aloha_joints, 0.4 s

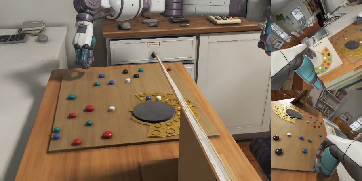R joints 123 39 -78 73 108 -69 -40, 898 -155 40, 1 0 -100, 32 95 0, 1, tips 24 40 134, 27 70 136, 9 54 86. L joints 42 87 45 115 94 -103 24, 508 527 321, 0 0 -100, -100 0 0, 119, tips 21 14 152, 30 -130 154, 6 -130 154. Torso joints 267. Base. Camera 859 1009 479, -11 -90 -43, -99 13 -2
[0.727, 1.522, 0.789, 2.014, 1.632, -1.794, 0.419, 1.00, 0.021, 0.014, 0.152, 0.030, -0.130, 0.154, 0.006, -0.130, 0.154, 2.155, 0.679, -1.363, 1.280, 1.877, -1.204, -0.699, 0.01, 0.024, 0.040, 0.134, 0.027, 0.070, 0.136, 0.009, 0.054, 0.086, 0.267, 0.000, 0.000, 0.000]

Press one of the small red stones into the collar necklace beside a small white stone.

[0.728, 1.523, 0.789, 2.013, 1.633, -1.795, 0.419, 1.00, 0.021, 0.014, 0.152, 0.030, -0.130, 0.154, 0.006, -0.130, 0.154, 2.153, 0.691, -1.373, 1.505, 1.835, -1.156, -0.541, 0.00, 0.025, 0.046, 0.131, 0.028, 0.064, 0.134, 0.009, 0.054, 0.080, 0.266, 0.000, 0.000, 0.000]
